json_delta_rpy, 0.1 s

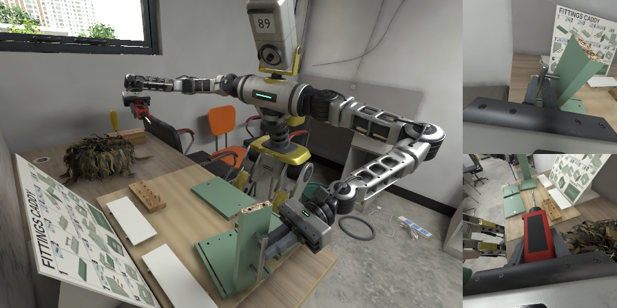R 419 -417 234, 24 82 -52, 97 -26 4, 42. L 560 366 164, 89 -30 -34, -31 -95 0, 11. Base. Camera 869 530 533, -67 -60 -43, -69 72 6

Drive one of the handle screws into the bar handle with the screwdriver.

{"right": {"position": {"x": -1.2, "y": 23.5, "z": 3.9}, "rotation": {"roll": -0.5, "pitch": -1.4, "yaw": 0.0}, "grip": 0.29}, "left": {"grip": 0.00}}
